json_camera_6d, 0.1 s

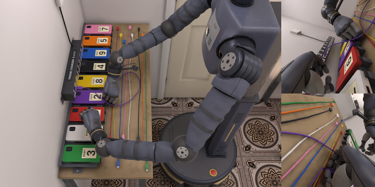R -154 33 1379, -36 59 72, 14 80 -58, 0, tips 17 35 106, 18 57 107, 6 44 74, -10 40 65, -22 39 59. L -246 109 1224, -63 1 77, -5 100 -5, 1, tips 17 -35 106, 18 -58 108, 6 -43 74, -10 -40 66, -21 -39 59. Base. Camera 1144, 0 -58 -82
{"right": {"position": [-0.154, 0.033, 1.379], "rotation": [0.921, 0.108, 0.373, 0.141, 0.803, -0.579], "gripper": 0.000, "thumb": [0.017, 0.035, 0.106], "index": [0.018, 0.057, 0.107], "middle": [0.006, 0.044, 0.074], "ring": [-0.010, 0.040, 0.065], "little": [-0.022, 0.039, 0.059]}, "left": {"position": [-0.246, 0.109, 1.224], "rotation": [0.774, 0.070, 0.630, -0.048, 0.997, -0.053], "gripper": 0.001, "thumb": [0.017, -0.035, 0.106], "index": [0.018, -0.058, 0.108], "middle": [0.006, -0.043, 0.074], "ring": [-0.010, -0.040, 0.066], "little": [-0.021, -0.039, 0.059]}, "base": [0.000, 0.000, 0.000]}

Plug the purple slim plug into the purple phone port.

{"right": {"position": [-0.155, 0.034, 1.382], "rotation": [0.925, 0.103, 0.367, 0.138, 0.807, -0.574], "gripper": 0.001, "thumb": [0.017, 0.038, 0.106], "index": [0.018, 0.053, 0.108], "middle": [0.006, 0.044, 0.074], "ring": [-0.010, 0.040, 0.066], "little": [-0.022, 0.039, 0.059]}, "left": {"position": [-0.247, 0.110, 1.224], "rotation": [0.774, 0.070, 0.629, -0.047, 0.997, -0.053], "gripper": 0.000, "thumb": [0.017, -0.035, 0.106], "index": [0.018, -0.058, 0.108], "middle": [0.006, -0.044, 0.074], "ring": [-0.010, -0.040, 0.066], "little": [-0.021, -0.039, 0.059]}, "base": [0.000, 0.000, 0.000]}
